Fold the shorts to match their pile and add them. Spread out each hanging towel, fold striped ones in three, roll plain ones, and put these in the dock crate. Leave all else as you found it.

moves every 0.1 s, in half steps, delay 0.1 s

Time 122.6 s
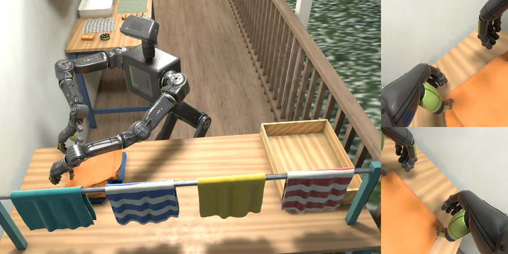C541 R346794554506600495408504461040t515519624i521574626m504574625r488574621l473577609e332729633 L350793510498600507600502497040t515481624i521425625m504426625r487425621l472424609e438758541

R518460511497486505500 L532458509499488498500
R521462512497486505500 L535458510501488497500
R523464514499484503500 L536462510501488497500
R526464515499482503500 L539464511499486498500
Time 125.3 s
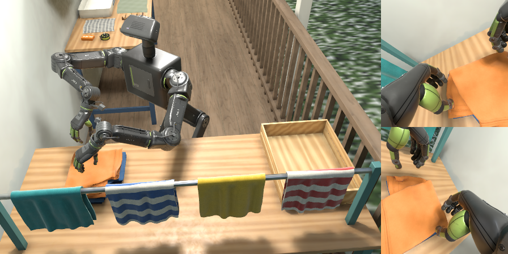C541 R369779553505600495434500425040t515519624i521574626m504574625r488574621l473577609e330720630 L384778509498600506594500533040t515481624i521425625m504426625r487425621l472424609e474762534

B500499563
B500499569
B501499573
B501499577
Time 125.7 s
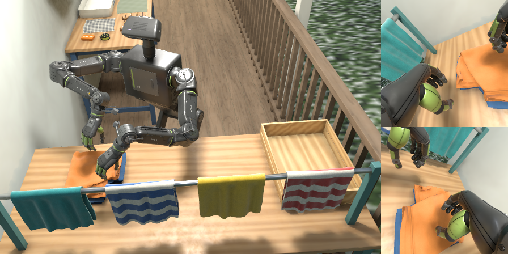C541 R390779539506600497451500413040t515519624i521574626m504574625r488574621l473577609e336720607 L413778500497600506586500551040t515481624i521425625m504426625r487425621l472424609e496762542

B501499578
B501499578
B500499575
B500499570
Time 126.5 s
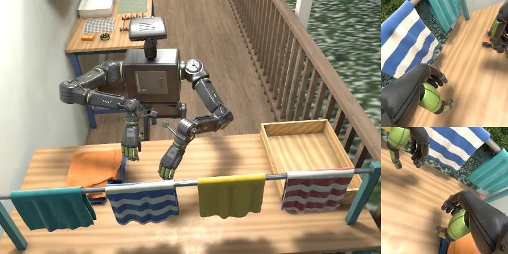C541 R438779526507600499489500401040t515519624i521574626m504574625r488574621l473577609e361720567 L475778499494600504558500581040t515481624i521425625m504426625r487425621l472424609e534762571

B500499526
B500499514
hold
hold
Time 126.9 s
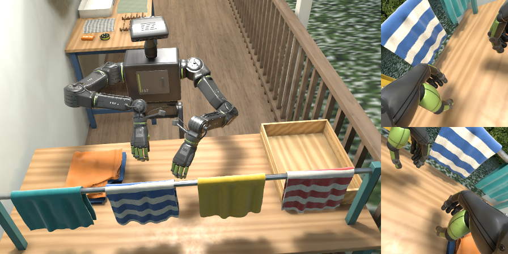C541 R444779526507600500495500400040t515519624i521574626m504574625r488574621l473577609e365720562 L482778501494600504554500584040t515481624i521425625m504426625r487425621l472424609e537762576

hold
hold
R494500494499502496500t500503500i500497500m500498500r500498500l500497500 L504500499499496504500t500498500i500503500m500502500r500502500l500502500
R485500486497504490500t501508499i500495499 L507500496499490511500t501491499
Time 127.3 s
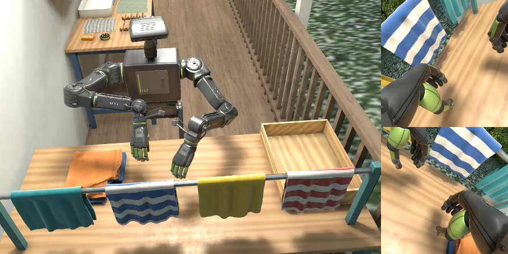C541 R443779525508600499494500400039t515519624i521574626m504574625r488574621l473576609e364721563 L482778501493600504553501585039t515480624i521426625m504426625r487426621l472424609e537762576

R476502476497506482500t500502500i500498500m500498500l500498500 L512502490502484518500t500498500
R472504469495508478500t501510498i500494499m500497499 L513504488501480523500t501489498i500504500m500503500
R470506465495510476500t500498500i500501500m500499500 L515508487501478523500t500503500i501500500m500501500
R470506465495510476500 L517506486501476523500
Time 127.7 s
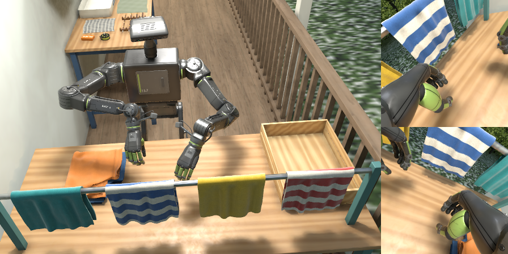C541 R438781519522597496488498401027t516527623i521568625m504571625r488572621l473574609e356726565 L484779498477597502540507591028t515472623i521430625m504429625r487427621l472426609e539766579

R470504463495508476500 L519506486501476525500m500499500
R470504465495508476500t499497501 L517506486499478525500
R468506466495510476500 L515506487499478525500
R470506465493510477500e468520518 L515506487501478525500
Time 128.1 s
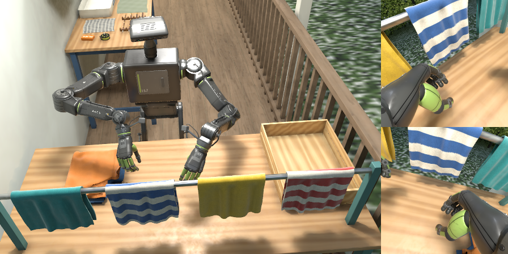C541 R432782509540591489480497402035t515521624i521572625m504571625r488572621l473574609e347732569 L488781494457590497520513597035t515478624i521428625m504428625r487427621l472426609e541771582

R470506465493510479500e472518517 L515508487501478525500
R470506465495510478500 L517508486499478525500
R470506465495508476500 L517506486499478523500
R470506465495508476500 L515508487501476523500
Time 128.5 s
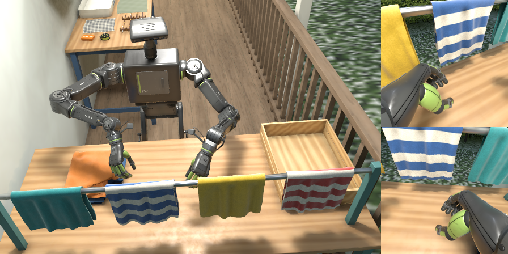C541 R427783502552584484474497403035t515521624i521572625m504571625r488572621l473574609e341737573 L490783490444582490503514599035t515478624i521428625m504428625r487427621l472426609e542777586

R470506465495510476500 L515508487501476525500
R472506465495510476500 L513508490501478525500
R472506465495510476500 L513508490501478523500
R470508465493510477500 L513508488499478523500
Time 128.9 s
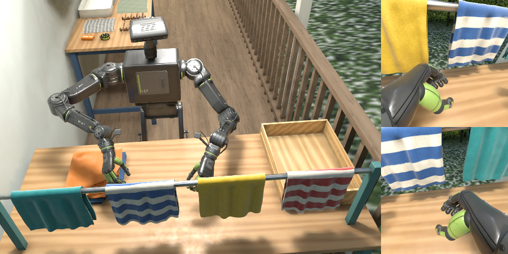C541 R421785493565573477467499406035t515521624i521572625m504571625r488572621l473574609e338743576 L493784487432571480484512598035t515478624i521428625m504428625r487427621l472426609e542782589

R472506465493510477500 L513508488499478525500
R473506467495508476500 L515508489501478525500
R473506467495508476500 L515508489501478523500
R472508465495510476500e501522504 L513508488501478525500
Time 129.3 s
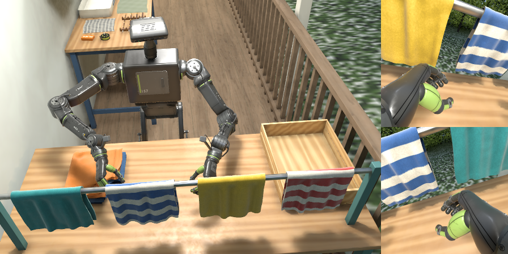C541 R416786485575559470461502408035t515521624i521572625m504571625r488572621l473574609e336749578 L496786483425558469466507594035t515478624i521428625m504428625r487427621l472426609e540787592

R473508467495510478500e503522503 L513508488499478525500
R475506466493510479500 L513508488499476523500
R475508466495510476500 L513512490501476525500
R475506466495508476500 L512508490501478523500
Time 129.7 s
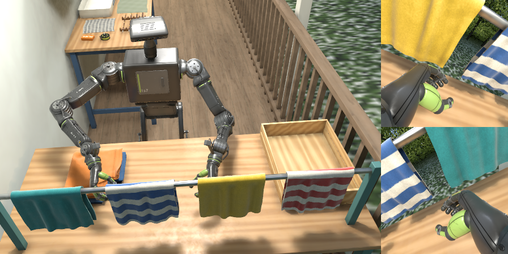C541 R410788477581544462455506411035t515521624i521572625m504571625r488572621l473574609e337756578 L499788480421543456450498587035t515478624i521428625m504428625r487427621l472426609e536792595

R477504474495508483500 L510506491500482519500
R484504482496506489500 L506504494500488515500
R493500492498504492500 L504500499500494508500
hold
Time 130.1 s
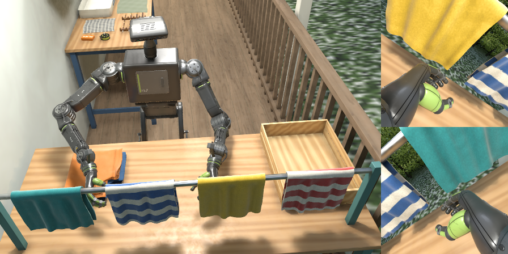C541 R407789472584535458452508412035t515521624i521572625m504571625r488572621l473574609e339760579 L500789477422535448443492581035t515478624i521428625m504428625r487427621l472426609e532795595

hold
hold
hold
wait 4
R504490501 L496490499499500498500
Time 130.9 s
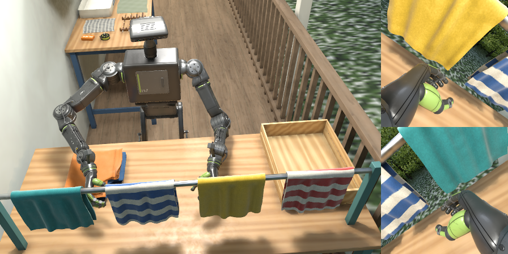C541 R407789472584535457452508413035t515521624i521572625m504571625r488572621l473574609e339761579 L500789477422535448443492581035t515478624i521428625m504428625r487427621l472426609e532795595

R508482500499498503500 L488482495497500497500
R511472496495498504500 L481472493497500497500
R512464492495500504500 L476466491497502497500
R514464491495500504500 L476462489494502495500
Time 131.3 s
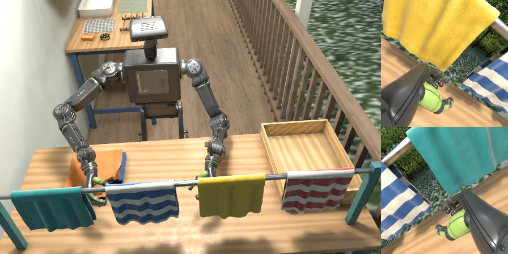C541 R409784471583535457452505412035t515521624i521572625m504571625r488572621l473574609e340759577 L496784476422536448443495582035t515478624i521428625m504428625r487427621l472426609e530793592

R514462491495498504500 L476464489494500494500
R515464493495498504500 L476464489494500495500
R514462491493500504500 L476462489494502495500
R515464489494500506500e514482485 L477464486494502494500
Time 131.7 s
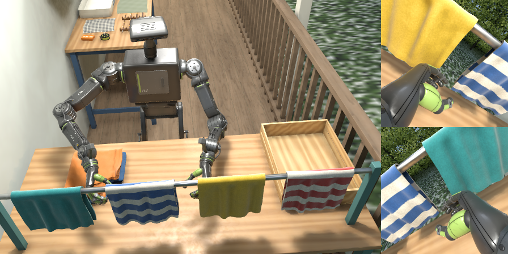C541 R412776468582536456453500412035t515521624i521572625m504571625r488572621l473574609e341756575 L491776473423536447443500582035t515478624i521428625m504428625r487427621l472426609e527791588

R515464487494498506500e516476483 L476464484494500494500
R516464485492498507500e517478482 L478464482493500492500
R516468483492498507500 L479468479491502492500
R515472474493500504500 L483474474494502494500
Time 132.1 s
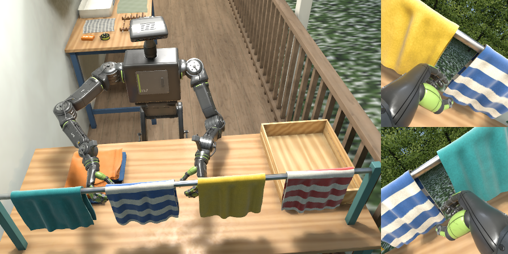C541 R415769464581538455455493411035t515521624i521572625m504571625r488572621l473574609e345751571 L486769468425538446444508583035t515478624i521428625m504428625r487427621l472426609e523787583

R515480468495500504500 L490480469497500497500
R515486462 L496484466
R511486461 L498488465
R507490469 L498490473
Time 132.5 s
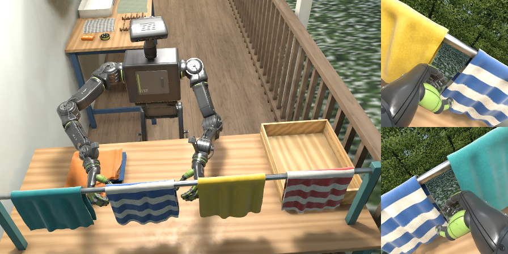C541 R418766456581538455455490411035t515521624i521572625m504571625r488572621l473574609e352747566 L484766460425538446445510583035t515478624i521428625m504428625r487427621l472426609e520781577

R504492480 L499494484
R501494491 L502496493
hold
R499498504
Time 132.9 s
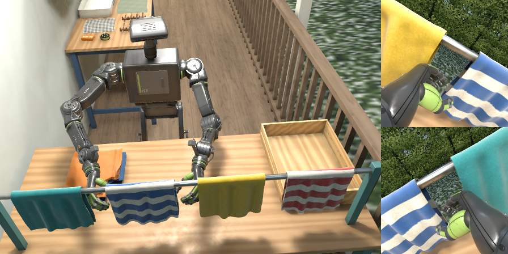C541 R418766452581538455455490411035t515521624i521572625m504571625r488572621l473574609e356744564 L484766457425538446445510583035t515478624i521428625m504428625r487427621l472426609e519778575

hold
hold
hold
L501498504
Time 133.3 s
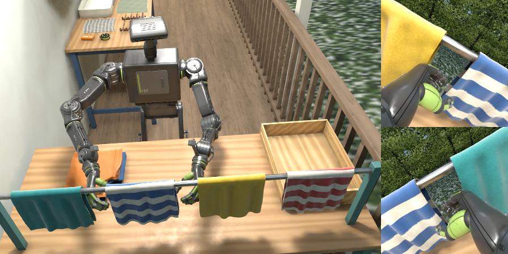C541 R418766452581538455455490411035t515521624i521572625m504571625r488572621l473574609e356744564 L484766457426538445445510583035t515478624i521428625m504428625r487427621l472426609e519778575

hold
hold
L501498504
hold
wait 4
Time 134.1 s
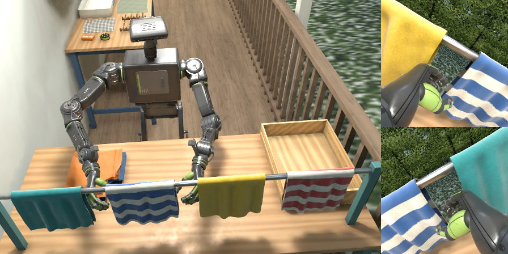C541 R418766452580538455455490411035t515521624i521572625m504571625r488572621l473574609e356745564 L484766458426538445445510583035t515478624i521428625m504428625r487427621l472426609e519779575

R505498503 L496498501
R511498501 L492498500e499492496
R517498501 L485496500
R520498502 L484496501
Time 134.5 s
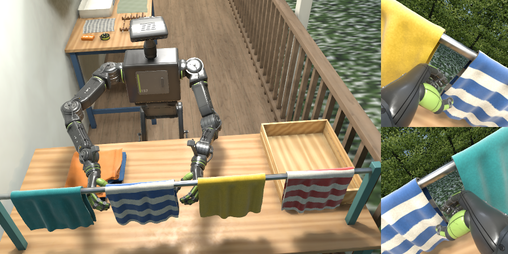C541 R420766452580538455455490411035t515521624i521572625m504571625r488572621l473574609e357745564 L483766457426538445444510583035t515478624i521428625m504428625r487427621l472426609e518778575

R522498504 L480498502
R522498504 L478498503
R523498506 L478498503
R523498506 L480498502
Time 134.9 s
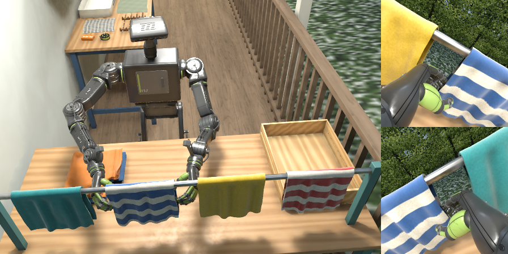C541 R424766452580538455455490411035t515521624i521572625m504571625r488572621l473574609e359747563 L478766457426538445444510583035t515478624i521428625m504428625r487427621l472426609e515778574

R523496506 L480498502
R521498506 L480498502
R516498505 L484498503
R512498505 L489496504
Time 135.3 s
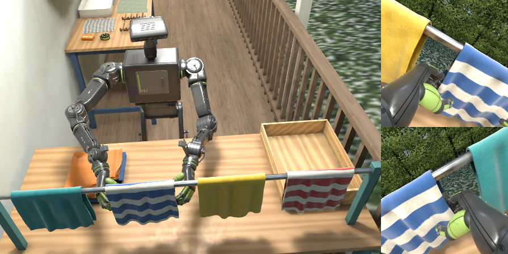C541 R428766452580538455455490411035t515521624i521572625m504571625r488572621l473574609e362748562 L474766457426538445444510583035t515478624i521428625m504428625r487427621l472426609e513779574

hold
hold
L501498502
R501498504
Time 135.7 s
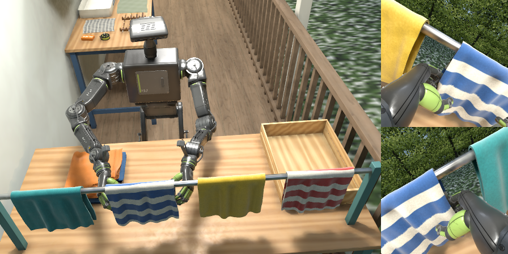C541 R429766452580538455455490411035t515521624i521572625m504571625r488572621l473574609e362748562 L473766457426538445444510583035t515478624i521428625m504428625r487427621l472426609e512779574

hold
hold
hold
hold
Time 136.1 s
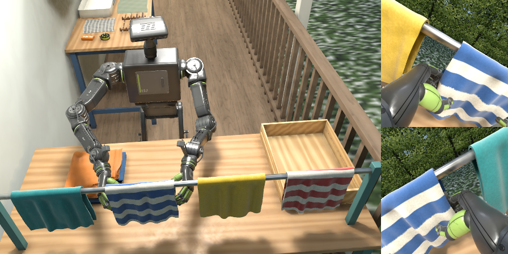C541 R429766452580538455455490411035t515521624i521572625m504571625r488572621l473574609e362748562 L473766457426538445444510583035t515478624i521428625m504428625r487427621l472426609e512779574

hold
hold
hold
hold
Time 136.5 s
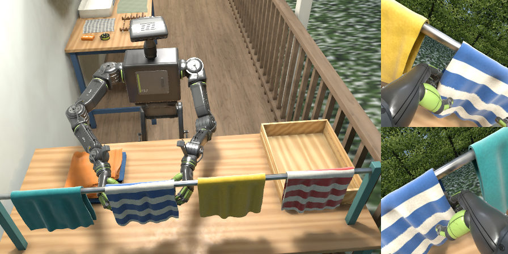C541 R429766452581538455455490411035t515521624i521572625m504571625r488572621l473574609e362748562 L473766457426538445444510583035t515478624i521428625m504428625r487427621l472426609e512779574

hold
hold
hold
hold
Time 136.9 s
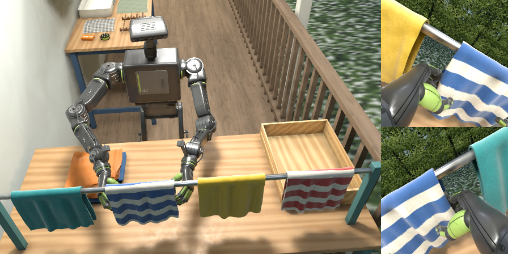C541 R429766452581538455455490411035t515521624i521572625m504571625r488572621l473574609e362748562 L473766457426538445444510583035t515478624i521428625m504428625r487427621l472426609e512779574

R500502506 L500502506
R501506510 L499508509
R500514515 L500516513
R501518516 L498518515
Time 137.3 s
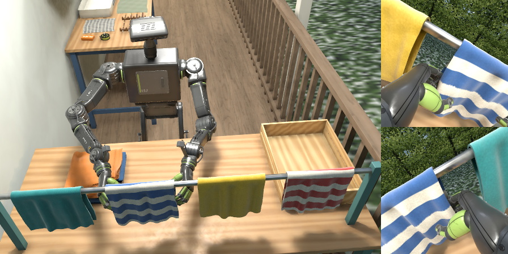C541 R429768454580538455455490411035t515521624i521572625m504571625r488572621l473574609e361751563 L473769459426538445444510583035t515478624i521428625m504428625r487427621l472426609e512780575

R502520518e494518506 L498522515498500501500
R502520518e494518506 L498522515
R499520517e495520506 L498522515
R499522517e494520508 L498522515
